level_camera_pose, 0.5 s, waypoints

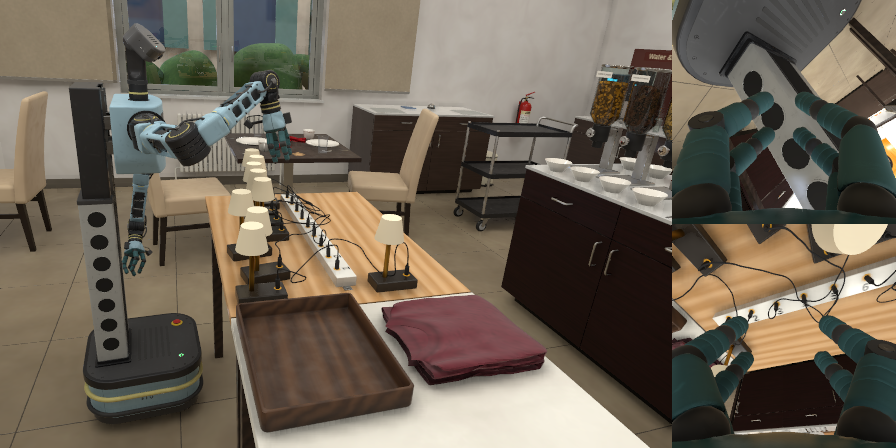R -144 345 1472, 26 97 0, 0 0 100, 59, tips 18 -38 131, 19 37 131, -19 37 131, -19 -38 131. L -813 992 1875, 18 63 -75, 81 -53 -25, 17, tips 19 17 131, 19 -17 131, -19 -16 131, -19 17 131. Base. Camera 1465, 2 36 93, 100 -7 0
R464586618526597500500500600059t500500500i500500500m500500500r500500500 L297748719518563425581447475017t500500500i500500500m500500500r500500500 B500500500

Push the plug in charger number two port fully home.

done
